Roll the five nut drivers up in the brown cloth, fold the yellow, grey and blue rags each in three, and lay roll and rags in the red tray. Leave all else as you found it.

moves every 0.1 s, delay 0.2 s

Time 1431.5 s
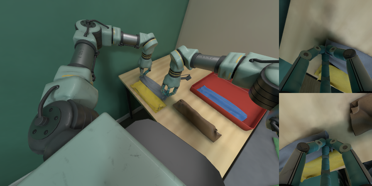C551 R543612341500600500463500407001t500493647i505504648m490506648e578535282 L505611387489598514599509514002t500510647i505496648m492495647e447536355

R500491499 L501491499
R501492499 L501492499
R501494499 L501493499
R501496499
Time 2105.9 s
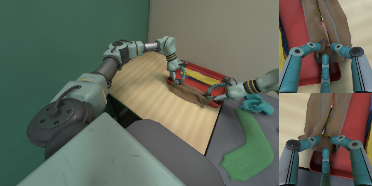C550 R600604331457583536576512564029t500478646i519512647m481512647e622554239 L562604363543583464450488414025t500521647i518490647m482490647e471553357

L499498499m501500500
Ri499499500m500499500
Rt500501500m501499500
hold
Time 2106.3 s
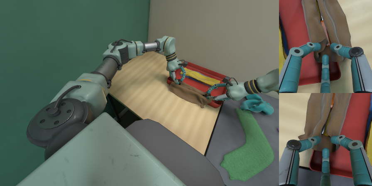C550 R600604331457583536576512564027t500479646i519511647m482511647e622554239 L562604363543583464450488414025t500520647i518490647m482489646e471553357

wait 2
R500497498t500496500i503501500m497501500 L498497500t500504500i503498500m497499500
R501495497 L497495500
R502493496 L496493501t500503500
R502492496 L496492501
R503491496 L496492502
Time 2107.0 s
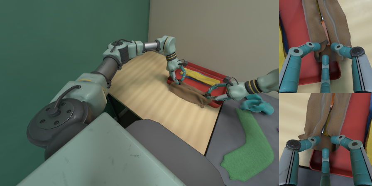C550 R601604331457583536576512564029t500477646i520511647m481511647e622554239 L561604364543583464450488414029t500523647i519489647m481489646e471553357

R503491495 L496492502
R503491495 L495492502501500500500
R502492495500501499500 L495491501
R500492494498501498500 L493492499502499502500
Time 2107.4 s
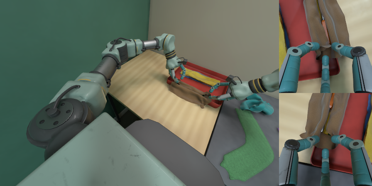C550 R602601330457583536576512564032t500476646i521512647m480512647e622552238 L560601365543583464450488414032t500524647i521488647m480488646e470552357

R499494492497502496500 L492493497503498504500
R497495490495504495500 L490495495504496506500
R495497489495505494500 L490496493505496506500
R494497489494505493500 L489497492506495507500
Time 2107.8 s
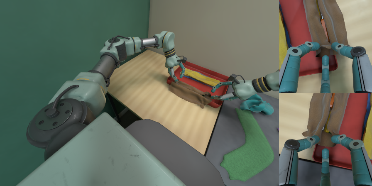C550 R602599328460585535577511563032t500476646i521512647m480512647e623550236 L558599365541584466451489413032t500524647i521488647m480488646e468549358

R493497489494504492500 L489497492506495508500
R493497489493504493500 L489497493506495508500
R493497490494504493500 L490497493506496507500
R495498491494504494500 L491498494505496506500
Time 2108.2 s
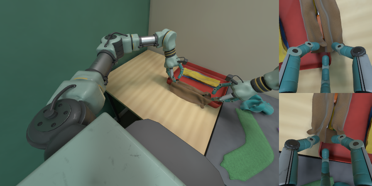C550 R601598324469590531582509557032t500476646i521512647m480512647e624546235 L554598363536590474457491410032t500524647i521488647m480488646e465546358

R495498492496504495500 L493498495504497505500
R497498493496503496500 L494498496503497504500
R497498494498502497500 L496498496503498503500
R498498496498501498500 L497498497
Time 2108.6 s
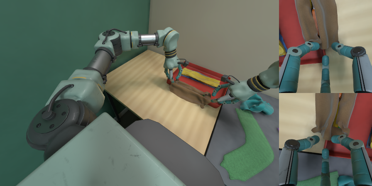C550 R599598321477594525585506552032t500476646i521512647m480512647e623542236 L551598362530594482463494407032t500524647i521488647m480488646e464543358

hold
hold
hold
R498500500499498499500t500498500i502502500m497502500 L500499497501502502500t500502500i502499500m497498500
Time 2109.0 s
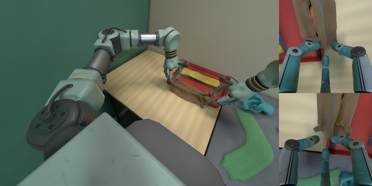C550 R599598320481595523586505551032t500476646i521512647m480512647e623540236 L550598361527595485465495407032t500524647i521488647m480488646e464541358

R496501500498497498500 L500501495502503503500
R494502500497495496500i502501500m498501500 L501502494503505504500t500502500
R493503500497493495500 L501503493504507505500
R492504500496492494500 L501503492505508505500
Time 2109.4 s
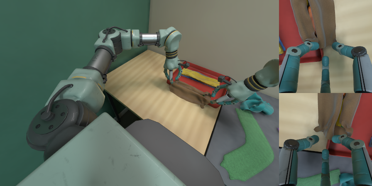C550 R598598320481596521585505552036t500474646i522513647m477513647e622540237 L550599361525596485463496407036t500526647i522487647m477487646e465541358

R491504500495491494500 L501504491505508506500
R490504501495492494500 L502504491505509506500
R490504501495492494500 L501504491505509506500
R491505501495492494500 L501504491505509506500
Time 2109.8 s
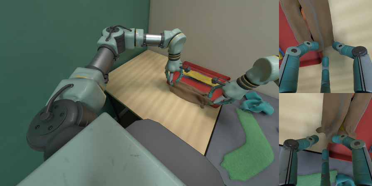C550 R595600320486598514580502561036t500474646i523513647m477513647e620538242 L550600358517598489454498411037t500526647i522487647m477487647e469539357

R491505500495491494500 L501504491505508506500
R491504500495491494500 L501504491505509506500
R491504500495491494500 L501504491506508506500
R491505501495492494500 L501504491505508506500
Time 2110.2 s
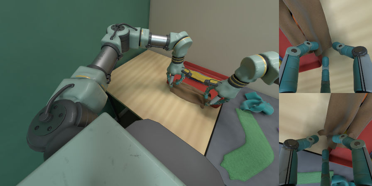C550 R592602321493599507573501569036t500474646i523513647m477513647e616535248 L550602356509599493444499417037t500526647i522487647m477487647e474537356

R492506500496493495500 L501505492505507505500
R493507500497495496500 L501507495503505504500
R495509501 L501509496502503502500
R497510501 L501510497
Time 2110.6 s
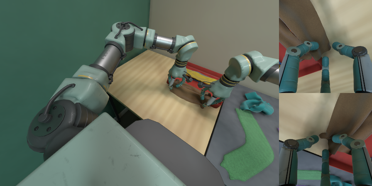C550 R590605321499600501566500575036t500474646i523513647m477513647e611534253 L551605353502600499437500423037t500526647i522487647m477487647e479535355

R498511501 L502510498
R498510501 L502510498
R498509500 L501509498
R499508500 L501508498
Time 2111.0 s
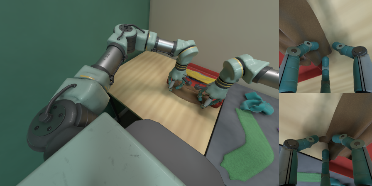C550 R589609322500600500565500576036t500474646i523513647m477513647e610535256 L551609353500600500435500424037t500526647i522487647m477487647e481536354

R499506500 L500506499
R499506500 L500505499
R499505499 L500505499
R500504499 L500505499
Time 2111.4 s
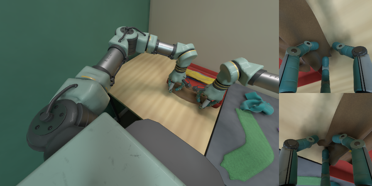C550 R588612322500600500565500576036t500474646i523513647m477513647e610538256 L552612352500600500435500424037t500526647i522487647m477487647e482539354

R500503499 L500504499
hold
R500501498
Li501500500
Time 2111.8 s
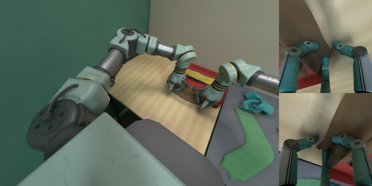C550 R588614322500600500565500576036t500474646i523513647m477513647e609539257 L552614353500600500435500424037t500526647i522487647m477487646e482540355

Ri501501500
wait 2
Rt500504500i497498500m504498500 Lt500494500i496502500m504502500
R500500499 L500500499
Rt500504500m504498500 Li496502500m504502500
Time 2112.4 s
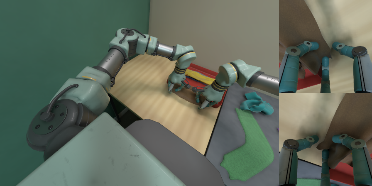C550 R588614322500600500565500576036t500474646i523513646m477513646e610539257 L552614353501600500435501424037t500526647i522487646m477487646e482540355

Rt500504500i497499500m504498500 Lt500494500i496503500m504502500
Rt500504500i497499500m504498500 Lt500495500i496502500m504502500
Rt500504500m504498500 Lt500495500i496502500m504502500
Rt500504500i497498500m504498500 Lt500494500i496502500m504502500
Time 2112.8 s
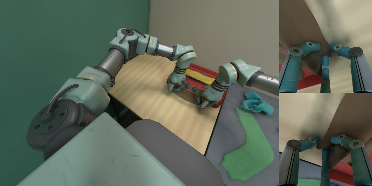C550 R588614323500600500565500576027t500479646i520511646m481511647e610539257 L552614353501600500435500424025t500519647i518490646m482489646e483540355

Rt500504500i497498500m504498500 Lt500495500i496503500m504502500
Rt500504500i496498500m504498500 Lt500494500i495503500m504502500
Rt500504500m504498500 L499500499t500494500i495503500m504503500
Rt500504500i496498500m505497500 Lt500494499i497501499m504503500
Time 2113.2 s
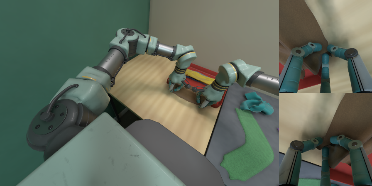C550 R588614323500600500565500576019t500484646i518510646m485508647e610539257 L552614353501600500435501424015t500512647i516491647m486491646e483540355

Rt500504500i495498500m505497500 Lt500494499i499500499m504503500
Rt500504500m505497500 Lt500495500m504503500
Rt500504501i499500500m505497500 Lt500496500m504503500
Rt500505500m505497500 Lt500495500m504502500
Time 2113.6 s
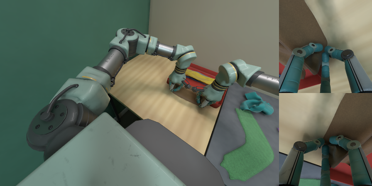C550 R588613323500600500565500576011t500489646i516509647m490506647e610539257 L552614353501600500435501424006t500505646i514493647m490494647e483540355

Rt500505500m506497499 Lm505503500
Rt500507499m502498499
Rt500504498i498499499m504497498 Lm506504499
Rt500509495i491495496m511493494 Lm507505498
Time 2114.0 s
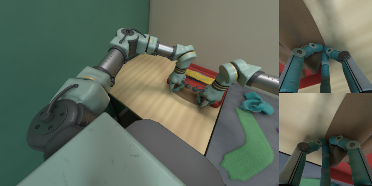C550 R589613323500600500565500576007t500491648i516509647m493505648e610539257 L552613353501600500435501424003t500503648i514492646m492495648e483540355

R500502499t500513492i485491492m517489489 Lt500494497i497501499m506504496
Rt500516491i483490491m520487487 L500502498t500489494i491505495m513508492
Ri488493493 Lt500484491i485508492m518511487
Lt500484490i486508491m520512486
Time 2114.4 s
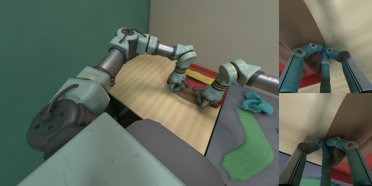C550 R589613323500600500565500576001t500493647i509504643m493506648e610539257 L552613353500600501435501424002t500503648i513493646m493495648e483540355

Ri491498495 Li488507493
L501501498
R499501500
hold
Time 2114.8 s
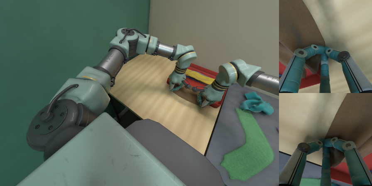C550 R589613323501600500565500576000t500493647i506501642m493506648e610539257 L552613353500600500435501424000t500502647i508495644m494494648e483540355

hold
L501501498
hold
R499501500
L501500498
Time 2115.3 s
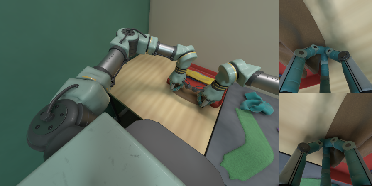C550 R588613323501600500565500576000t500493647i506501642m494506648e609539257 L553613353500600500435501424000t500502647i508495644m494494648e483540355

hold
hold
hold
hold
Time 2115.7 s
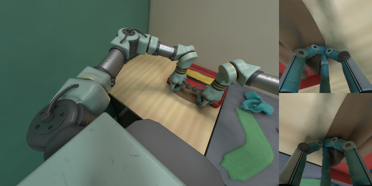C550 R588613323501600500565500576000t500493647i506501642m494506648e609539257 L553613352500600500435501424000t500502647i508495644m494494648e484540354

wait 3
R500499499501500502500 L499498499498500499500
R500497499503500504500 L499496499497500497500
R500495498504500505500m519486486 L499494499496500495500
R500493497505500505500m519486486 L498492499496500494500
R500491497505500505500 L498492499496500494500t500485491
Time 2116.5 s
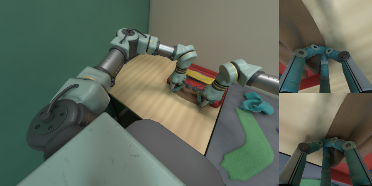C550 R588613323499600501565500576000t500493647i507501642m494506648e610539256 L553613352501600498435500424000t500502647i508495644m494494648e483540355

R500491497505501506500 L497491499495499494500
R499492497505501507500 L498492499494499494500
R500493496505501507500e510512488 L497493499494498494500
R500493496506501507500e511513486 L497493498494499494500t500488491
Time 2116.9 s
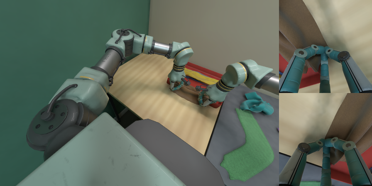C550 R588611322492599507565500576000t500494647i507501642m494507648e614540252 L553611352509599493436501424000t500502647i508495644m494494648e477541356

R500493496506501507500 L497492499495499494500t500489491
R500492497505502506500 L498492499495499494500t500495495i497503498m511510492
R500494497504501505500 L498494499496498495500t500499498i502499501m506505496
R500496498502501503500 L499496498497499497500m505504497
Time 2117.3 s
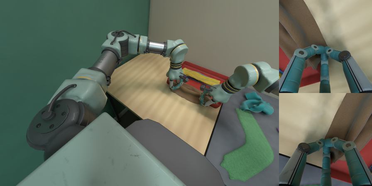C550 R588609322484598514566500575000t500494647i507501642m494507648e618544246 L552609351516598486437499422000t500503647i508495644m494494648e472543357

hold
Lt500497498
L499499499m506503497
hold
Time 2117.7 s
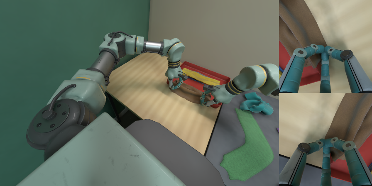C550 R588608321479596517567501574000t500494647i507501642m494507648e619545244 L552608351521596482438499422000t500505646i510494645m493495648e469544358

R499498499501500501500 L499498499500499499500t500497498
R499495498501503503500 L499495499498497498500m505503497
R499492497502506505500 L498492499495494498500t500498498i499500500m505502497
R499489496502508507500 L497490498493492497500
R498488495502509508500 L496489497492491497500
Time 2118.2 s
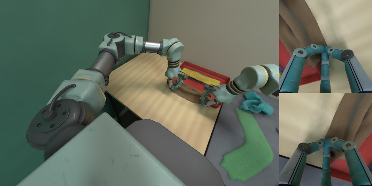C550 R588607321478596518568502573000t500494647i507501642m494507648e620545243 L551607351523596481440499420001t500506646i510494645m493495647e468545358

R498488495502510509500 L496488497493490496500
R499488496502510508500 L496488498492490496500
R501488497501512509500 L498489500492489497500t500501500i499501502m501500500
R502488499500513509500 L500489502491487499500
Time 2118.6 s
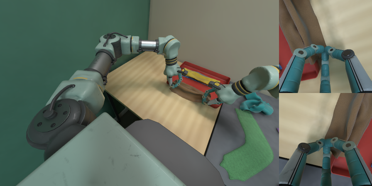C550 R587603320471593524576507565000t500494647i507501642m494507648e622547239 L551603351529593476449493414001t500506646i509494645m494495647e464546358

R504489502498515509500 L502489504491485501500
R505490504497516509500 L503489504490484502500i496502500
R505490504496517509500 L504490505490483502500i496503500
R505490504496517509500 L504490505490483502500t500501500i495503500m500499499
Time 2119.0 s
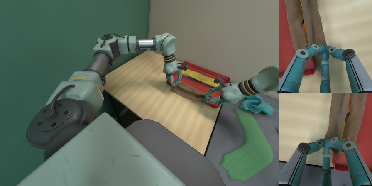C550 R588599321466589529585516551000t500494647i507501642m494507648e624548235 L551600352534589471464484408002t500507646i509495647m493495648e461547358

R505491504496517509500 L504491506490483502500t500501499i496502498m504501498
R505491504496517509500 L503491505490483503500t500499499i496502497m505502497
R505493504495517509500 L504493505491483504500t500494496i491505493m511506494
R505494505494517509500 L504494505491483505500t500489494i485508489m516508489
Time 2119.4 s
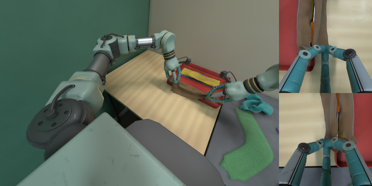C550 R590596323462587532591529531000t500494647i507501642m495507648e624549235 L553597354538586467484471406001t500509646i507497647m493495647e461547358

R505495505493517509500 L505495505491483505500t500495497i492504495m508504495
R505496505493518508500 L505495505490482506500t500499499i497501498m503501498
R505496504492518508500 L505496505490482506500
R505496504492518508500 L504496505491482506500t500499500
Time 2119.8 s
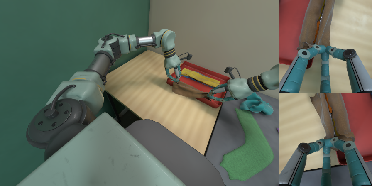C550 R592595325459585534591541508000t500494647i507501642m495507648e624550235 L554595356540585466507460409000t500508645i507498646m495496646e462548358

R505495504492518508500 L504496505491482506500
R505495505493518508500 L504495505491482506500
R504495505493518508500 L504495505490482506500t500498499
R505496504493518508500 L504495505491483506500
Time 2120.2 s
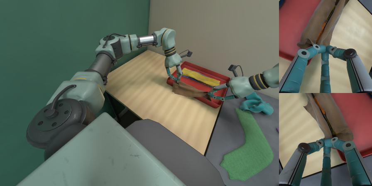C550 R594594327458584534586549484000t500494647i507501642m495507648e623550236 L556594358541584465530451418000t500509646i507497646m494496646e464548358

R504497504492518508500 L504497505491483506500
R505499504492518508500 L505498505491482507500
R504500505492518508500 L504500505491482507500
R504500505492517507500 L504500504491482507500
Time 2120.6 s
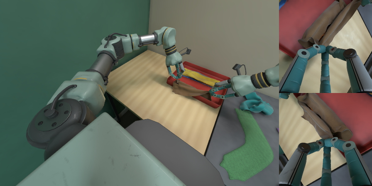C550 R596593329458583536574555460000t500494647i507501642m495508648e623550237 L558593361543583464551445433000t500508645i507497646m494496646e466547358

R504500505492517507500 L504500504492482507500
R505500504492518507500 L504500504492482507500
R505500504492518507500 L504500505492482507500
R505500504492518507500 L504500505491482507500
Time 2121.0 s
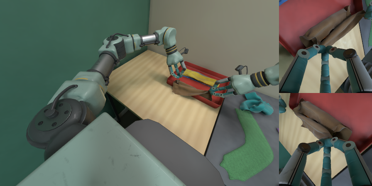C550 R597593331458583536558556440000t500494647i507500642m496508648e622550239 L559593363543583464569444454000t500508645i507497646m494496646e468548358

R504500504491518507500 L505500504491483507500
R504500504491518507500 L504500505491483507500
R504500504492517507500 L504500504492484506500
R504499504493515506500 L503500504493485506500
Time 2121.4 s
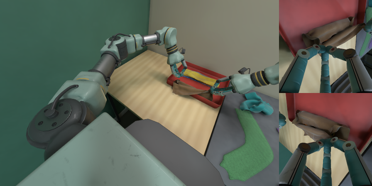C550 R599594333459583537537553423000t500494647i507500642m496508648e621551240 L561594365544583465581447476000t500508645i507497646m494496646e470548358

R502499502496510504500 L502499502496490504500
L501499500
hold
hold
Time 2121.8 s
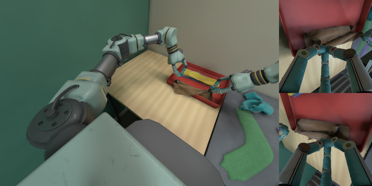C550 R601594335459583537520548415000t500494647i507500642m496508648e620550242 L562594367544583465587452494000t500508645i507497646m494496646e472548357

hold
L498499497i496501498
L497499495501500501500t500503500i501499499m498498500
L495499493502500503500t500512501i509494500m489493501
L495499492503501504500t500518501i514491501m483490501
